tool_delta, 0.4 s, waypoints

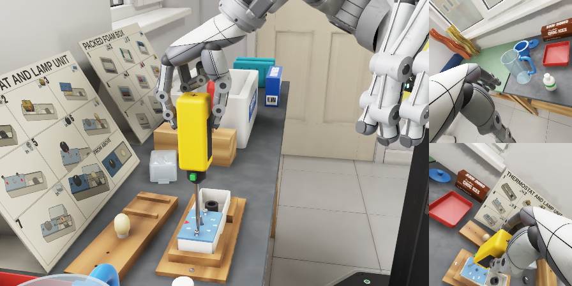R -29 201 588, 1 100 0, -97 1 24, 36, tips 14 23 134, 25 75 136, 6 75 135, -11 47 60. L 169 103 334, 0 100 0, 82 0 57, 104, tips 9 10 133, 25 -112 135, 6 -113 135, -11 -113 131. Base. Camera 443, 0 38 93, 100 0 0

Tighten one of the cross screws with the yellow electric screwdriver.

R500500504499499501485t499532490i498483496m499485495r500499500 L500500500500500500500 B500500500
